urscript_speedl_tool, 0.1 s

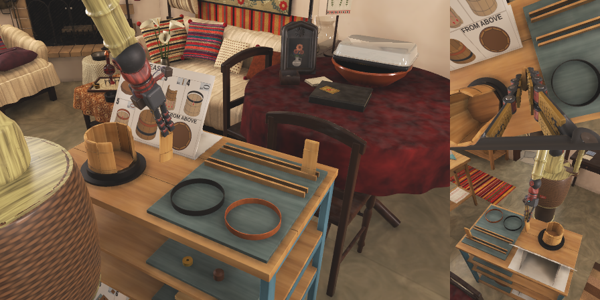R -188 572 1092, 20 91 36, 71 12 -70, 9. Base. Camera 766, -1 51 86, 100 1 0

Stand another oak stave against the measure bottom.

speedl(in_tool([-0.127, -0.161, -0.025, 0.33, -0.05, -0.64]), a=5)
rq_move(255)
set_base([0.000, 0.000, 0.00])
